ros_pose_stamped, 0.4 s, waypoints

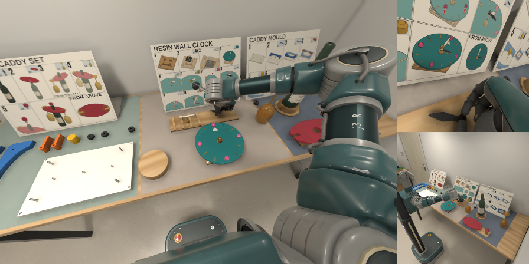R 567 -243 18, 0 -1 -100, 64 -77 1, 2, tips 17 34 106, 18 57 108, 6 44 64, -10 41 57, -21 41 52. Base. Head -14 53. Camera 126 -21 494, 59 -14 -80, -24 -97 0
pose: {position: {x: 0.5666, y: -0.2428, z: 0.0179}, orientation: {x: 0.941, y: 0.338, z: -0.001, w: 0.004}}
gripper: {position: 0.0017}
thumb: {thumb_x: 0.0174, thumb_y: 0.0338, thumb_z: 0.1062}
index: {index_x: 0.0184, index_y: 0.0574, index_z: 0.1079}
middle: {middle_x: 0.0064, middle_y: 0.0435, middle_z: 0.0639}
ring: {ring_x: -0.0096, ring_y: 0.0411, ring_z: 0.0573}
little: {little_x: -0.0213, little_y: 0.0406, little_z: 0.0521}
base: {forward: 0.0000, left: 0.0000, turn_left: 0.000}
head: {pan: -0.240, tilt: 0.921}

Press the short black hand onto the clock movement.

pose: {position: {x: 0.5509, y: -0.2354, z: 0.0374}, orientation: {x: 0.977, y: 0.215, z: -0.001, w: 0.002}}
gripper: {position: 0.0000}
thumb: {thumb_x: 0.0184, thumb_y: 0.0388, thumb_z: 0.1042}
index: {index_x: 0.0192, index_y: 0.0524, index_z: 0.1053}
middle: {middle_x: 0.0064, middle_y: 0.0450, middle_z: 0.0624}
ring: {ring_x: -0.0106, ring_y: 0.0423, ring_z: 0.0560}
little: {little_x: -0.0213, little_y: 0.0417, little_z: 0.0515}
head: {pan: -0.238, tilt: 0.920}
